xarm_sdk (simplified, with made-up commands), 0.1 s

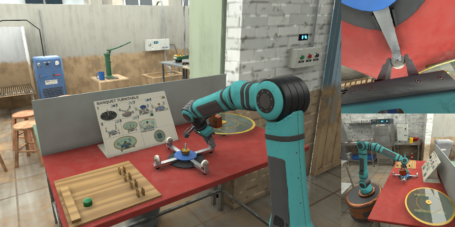R 715 -40 50, 10 -49 -87, 98 21 0, 35. Camera -443 540 626, 91 -29 -30, -31 -95 -3
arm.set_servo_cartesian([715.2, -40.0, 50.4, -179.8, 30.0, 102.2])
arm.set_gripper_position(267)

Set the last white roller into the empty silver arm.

arm.set_servo_cartesian([715.1, -40.0, 50.1, -180.3, 29.9, 101.9])
arm.set_gripper_position(347)
